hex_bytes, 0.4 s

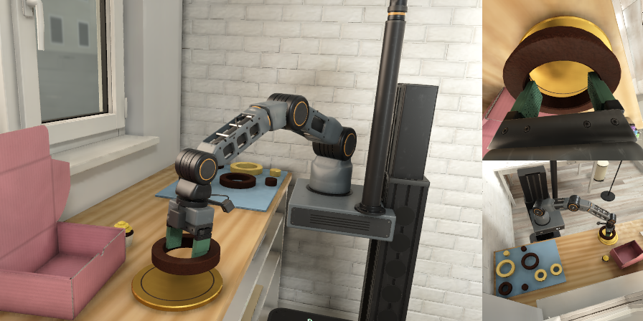R -102 395 788, -9 99 -10, 74 0 -67, 76. Base. Camera 475, 1 23 97, 100 -5 0

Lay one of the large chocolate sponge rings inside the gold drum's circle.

6FB7FEA168008008002E5800800800
